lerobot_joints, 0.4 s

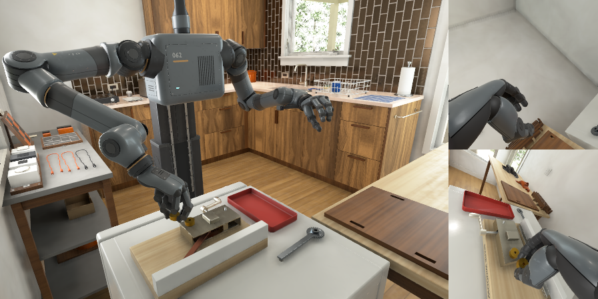R joints 19 88 -50 122 73 -26 -4, 479 -282 104, 2 0 -100, 71 71 1, 17, tips 17 30 123, 25 63 124, 6 64 124, -14 43 56. L joints -25 34 1 136 50 -19 -16, 509 249 253, 70 -30 -65, -60 25 -76, 36, tips 17 -21 124, 26 -73 125, 6 -73 124, -13 -40 67. Torso joints 783. Camera 1046 -506 482, -78 53 -33, 57 82 -4
{"right_j1.pos": 18.7, "right_j2.pos": 88.3, "right_j3.pos": -49.7, "right_j4.pos": 122.2, "right_j5.pos": 72.8, "right_j6.pos": -26.3, "right_j7.pos": -3.6, "right_grip.pos": 17, "right_thumb_x.pos": 17.3, "right_thumb_y.pos": 30.1, "right_thumb_z.pos": 123.2, "right_index_x.pos": 25.0, "right_index_y.pos": 62.8, "right_index_z.pos": 124.0, "right_middle_x.pos": 5.6, "right_middle_y.pos": 63.9, "right_middle_z.pos": 124.1, "right_ring_x.pos": -13.6, "right_ring_y.pos": 42.8, "right_ring_z.pos": 56.3, "left_j1.pos": -25.2, "left_j2.pos": 34.4, "left_j3.pos": 0.5, "left_j4.pos": 136.4, "left_j5.pos": 50.4, "left_j6.pos": -19.0, "left_j7.pos": -15.5, "left_grip.pos": 37, "left_thumb_x.pos": 16.6, "left_thumb_y.pos": -20.7, "left_thumb_z.pos": 123.8, "left_index_x.pos": 25.9, "left_index_y.pos": -72.8, "left_index_z.pos": 124.9, "left_middle_x.pos": 5.6, "left_middle_y.pos": -73.1, "left_middle_z.pos": 124.3, "left_ring_x.pos": -13.1, "left_ring_y.pos": -40.3, "left_ring_z.pos": 66.6, "t1.pos": 782.9}

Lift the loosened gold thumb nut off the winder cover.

{"right_j1.pos": -2.4, "right_j2.pos": 78.4, "right_j3.pos": -35.0, "right_j4.pos": 120.9, "right_j5.pos": 33.6, "right_j6.pos": -32.3, "right_j7.pos": 38.6, "right_grip.pos": 1, "right_thumb_x.pos": 20.3, "right_thumb_y.pos": 55.1, "right_thumb_z.pos": 113.7, "right_index_x.pos": 24.0, "right_index_y.pos": 51.3, "right_index_z.pos": 120.0, "right_middle_x.pos": 5.6, "right_middle_y.pos": 49.9, "right_middle_z.pos": 118.1, "right_ring_x.pos": -13.3, "right_ring_y.pos": 42.0, "right_ring_z.pos": 56.6, "left_j1.pos": -25.0, "left_j2.pos": 34.3, "left_j3.pos": 0.6, "left_j4.pos": 136.4, "left_j5.pos": 50.3, "left_j6.pos": -19.3, "left_j7.pos": -15.4, "left_grip.pos": 37, "left_thumb_x.pos": 16.8, "left_thumb_y.pos": -21.3, "left_thumb_z.pos": 123.8, "left_index_x.pos": 25.9, "left_index_y.pos": -72.6, "left_index_z.pos": 124.9, "left_middle_x.pos": 5.6, "left_middle_y.pos": -73.7, "left_middle_z.pos": 124.3, "left_ring_x.pos": -13.2, "left_ring_y.pos": -40.2, "left_ring_z.pos": 66.7, "t1.pos": 780.9}
